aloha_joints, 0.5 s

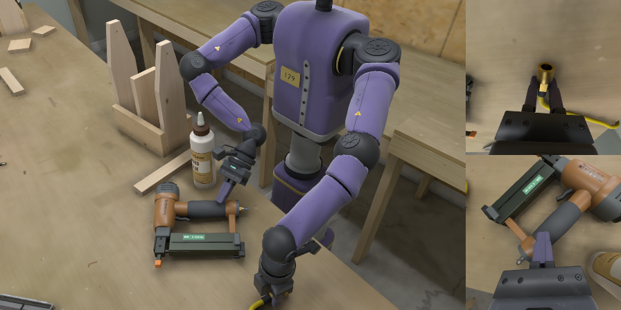R joints 81 11 -127 108 12 -75 121, 359 17 57, 75 14 -65, 18 -98 -1, 0. L joints 75 32 -109 40 -78 61 -7, 434 266 13, 1 0 -100, 27 96 0, 17. Torso joints 502. Camera 760 502 745, -51 -56 -65, -74 67 0
[1.309, 0.552, -1.898, 0.704, -1.363, 1.063, -0.129, 0.25, 1.405, 0.189, -2.225, 1.883, 0.217, -1.309, 2.106, 0.00, 0.502]

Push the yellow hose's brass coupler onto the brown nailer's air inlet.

[1.463, 0.678, -1.954, 1.016, -1.419, 1.170, 0.222, 0.00, 1.394, 0.184, -2.230, 1.856, 0.228, -1.283, 2.101, 0.00, 0.501]
